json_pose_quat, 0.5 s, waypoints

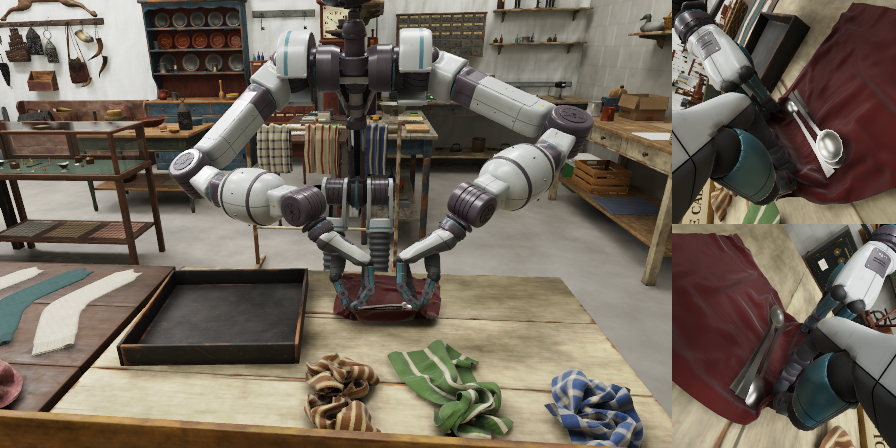R 661 36 850, 40 0 -92, -1 100 0, 0, tips 22 52 151, 29 70 154, 6 68 153. L 663 191 862, 41 1 -91, -1 100 1, 0, tips 21 -46 153, 29 -63 155, 6 -60 154. Base. Camera 1575 115 1402, -93 -11 -36, -11 99 -2
{"right": {"position": [0.661, 0.036, 0.850], "rotation": [0.206, -0.003, 0.979, -0.001], "gripper": 0.000, "thumb": [0.022, 0.052, 0.151], "index": [0.029, 0.070, 0.154], "middle": [0.006, 0.068, 0.153]}, "left": {"position": [0.663, 0.191, 0.862], "rotation": [0.211, -0.003, 0.977, 0.004], "gripper": 0.000, "thumb": [0.021, -0.046, 0.153], "index": [0.029, -0.063, 0.155], "middle": [0.006, -0.060, 0.154]}, "base": [0.000, 0.000, 0.000]}

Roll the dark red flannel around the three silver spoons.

{"right": {"position": [0.634, 0.035, 0.853], "rotation": [0.305, -0.002, 0.952, -0.001], "thumb": [0.024, 0.067, 0.145], "index": [0.029, 0.057, 0.149], "middle": [0.006, 0.063, 0.151]}, "left": {"position": [0.635, 0.191, 0.865], "rotation": [0.309, -0.002, 0.951, 0.004], "thumb": [0.023, -0.066, 0.146], "index": [0.029, -0.048, 0.149], "middle": [0.007, -0.055, 0.151]}}
